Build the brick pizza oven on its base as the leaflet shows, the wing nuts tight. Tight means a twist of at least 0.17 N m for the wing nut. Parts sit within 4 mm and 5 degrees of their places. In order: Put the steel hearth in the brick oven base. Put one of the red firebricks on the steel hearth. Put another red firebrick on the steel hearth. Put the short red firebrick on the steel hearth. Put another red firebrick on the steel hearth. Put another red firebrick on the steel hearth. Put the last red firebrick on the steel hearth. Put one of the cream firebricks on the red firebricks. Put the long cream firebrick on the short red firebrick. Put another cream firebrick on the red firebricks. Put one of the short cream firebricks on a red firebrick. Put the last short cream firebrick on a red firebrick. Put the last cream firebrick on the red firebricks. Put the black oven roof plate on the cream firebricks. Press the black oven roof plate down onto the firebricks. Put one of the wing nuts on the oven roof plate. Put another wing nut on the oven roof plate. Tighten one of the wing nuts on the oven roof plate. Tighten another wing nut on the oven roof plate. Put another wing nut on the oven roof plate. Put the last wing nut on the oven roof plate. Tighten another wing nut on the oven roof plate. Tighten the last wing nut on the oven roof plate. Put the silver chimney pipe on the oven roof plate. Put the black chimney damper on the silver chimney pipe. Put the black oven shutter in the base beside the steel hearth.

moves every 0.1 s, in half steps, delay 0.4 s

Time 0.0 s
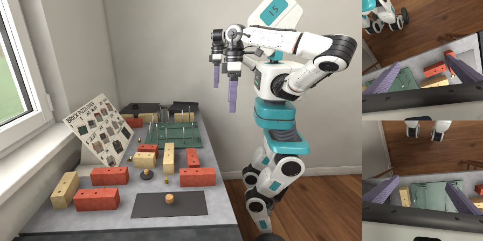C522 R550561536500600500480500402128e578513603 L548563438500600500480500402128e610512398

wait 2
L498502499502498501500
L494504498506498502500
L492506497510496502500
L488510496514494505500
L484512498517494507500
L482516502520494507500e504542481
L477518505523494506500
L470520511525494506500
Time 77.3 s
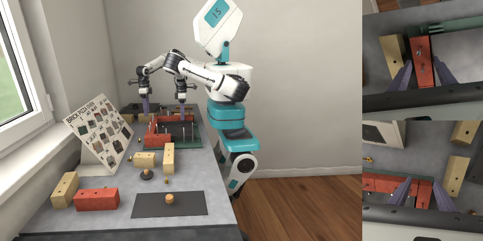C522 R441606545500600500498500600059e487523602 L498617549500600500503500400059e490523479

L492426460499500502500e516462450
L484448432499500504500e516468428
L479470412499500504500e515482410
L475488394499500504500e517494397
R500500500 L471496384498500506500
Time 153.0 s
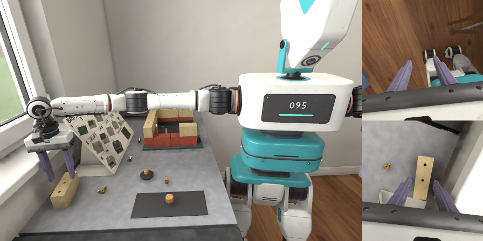C522 R389612393500600500401500483058e456551426 L630591357500600500401500516059e704529357

hold
hold
R500500500500500500460
R500500500500500500460
R500500500500500500460
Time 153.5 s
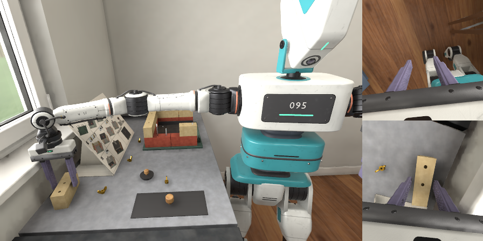C522 R389620393500600500401500483058e456553427 L630591357500600500401500516059e704529357

hold
hold
R500500500500500500490
R500500500500500500490
R500500500500500500490
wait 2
R504490498
R510478493500502500500
R525464478500506500500
R541452466499512502500
R562442451497516500500
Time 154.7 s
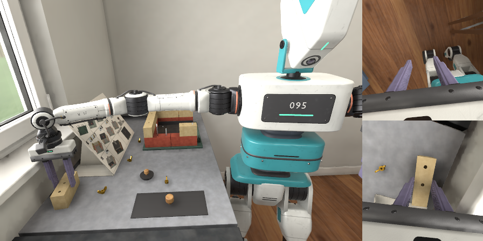C522 R389620393500600500401500483044e456553427 L630591357500600500401500516059e704529357

R574440440498518499500
R582442433500520497500
R586446431500522497500
R587448429498522499500
R587446429498522499500
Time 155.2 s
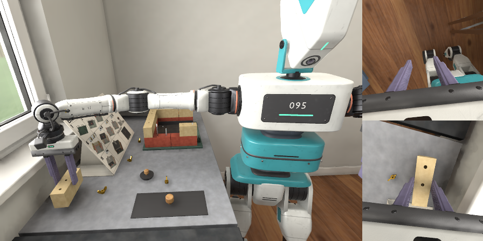C522 R398611386499600500400499491044e456552434 L629591357501600500401500516059e704529357

R587446429498522499500
R587448429500522500500
R585446428500522500500e505480447
R586446431498522499500e506476443
R586448433498524499500e509478438
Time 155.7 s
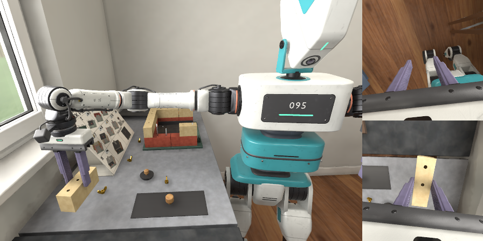C522 R421596367500600500401500512044e456551430 L629591357501600500401501516059e704529357

R589454436500524500500e513478436
R593462441500524500500e515478447
R600472448498524499500e515478454
R608482458498526499500e515468464
R612488466500528500500e517466465
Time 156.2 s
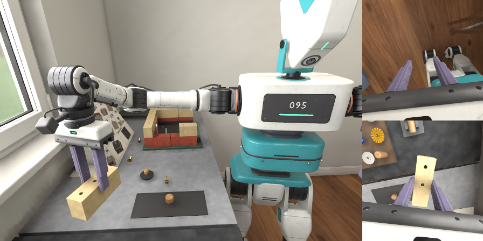C522 R444583348500600500406500534044e457546416 L630591357501600500401501516059e704529357

R615492469500528500500e519472462
R617496470501528498500e523468460
R615496469501528498500e528468456
R615496469498528499500e533474450
R615496469498528499500e539476444
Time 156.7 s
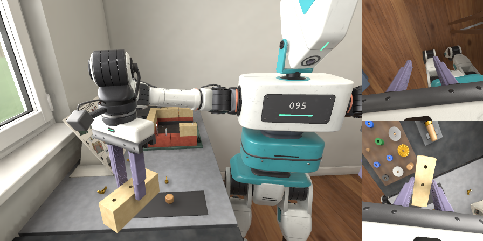C522 R473577335499600500417500556044e462539404 L630591357501600500401500516059e704529357

R614494470500528500500
R602494474500524500500
R584496478498520499500
R558496484498514499500
R536496491498508499500
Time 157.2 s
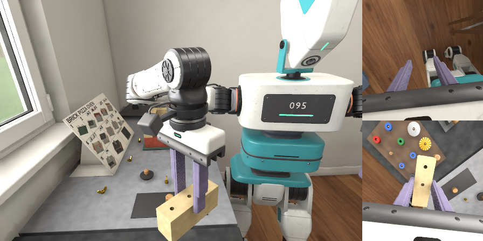C522 R505577327500600500435500576044e470531390 L630591357501600500401501516059e704529357

R516496494
R504496498500502500500
R499496502
hold
B499500500
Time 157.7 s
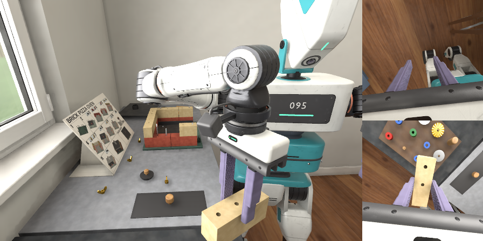C522 R525577321500600500448500586044e480528379 L630591357501600500401500516059e704529357

B495500502
B488500506
B479500510
B469500514
B461499517
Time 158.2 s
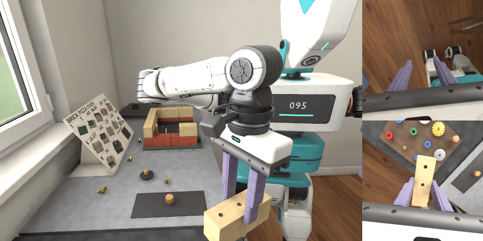C522 R525577321500600500449500586044e480528379 L630591357500600501401500516059e704529357

B454499521
R502494501 B448499524
B443499526
B439498528
B435498530
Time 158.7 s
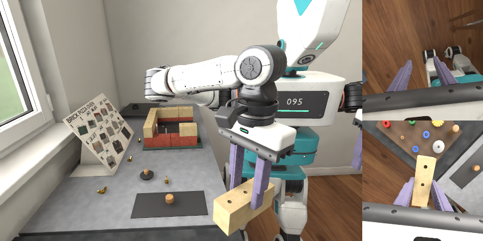C522 R532577331500600500445500584044e485528387 L635591372500600501401500512059e709529375

B433498531
B432498531
L502500501 B432498531
B433498530
B436498529
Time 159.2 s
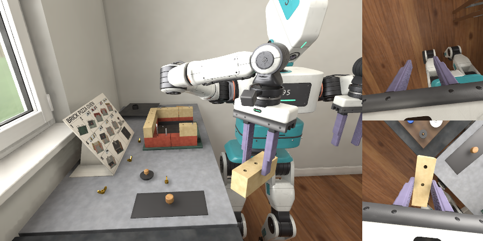C522 R546577357500600500437500578044e494528408 L644591408500600501400500502059e718529419

B440499528
B445499526
B450499523
B457499520
B464499516
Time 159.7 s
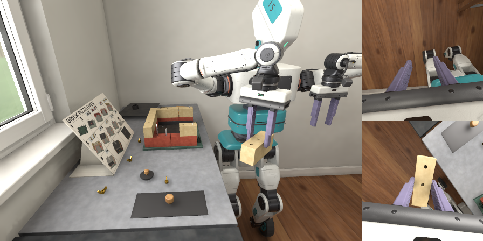C522 R559577390500600500428500570044e501528433 L651591452500600500400500490059e723529471

R498498499 L500500497 B472500513
B480500509
B490500505
R501496498 B497500499
B501500491
